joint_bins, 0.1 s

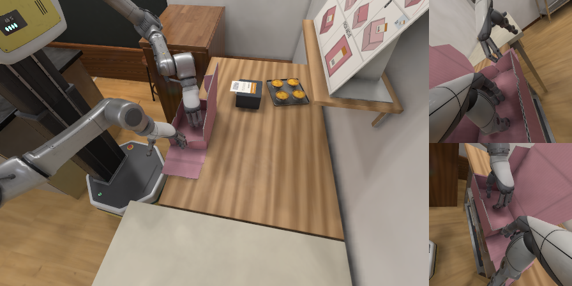R joints 33 39 -65 115 33 -67 30, 499 -91 878, -15 -15 -98, 68 70 -21, 104, tips 9 -10 133, 25 110 136, 7 113 135, -12 113 131. L joints 21 33 -49 104 40 -53 -13, 544 100 839, 9 3 -100, -43 90 -2, 38, tips 14 -23 134, 25 -77 135, 6 -77 135, -11 -78 131. Torso joints 875. Base. Camera 812 -436 1478, -18 55 -81, 96 27 -3

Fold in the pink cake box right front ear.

127 124 126 131 122 123 133 255 128 128 128 128 128 128 128 128 128 128 128 128 128 128 128 128 128 128 128 104 128 128 128 128 128 128 128 128 128 128 128 128 128 128 128 128
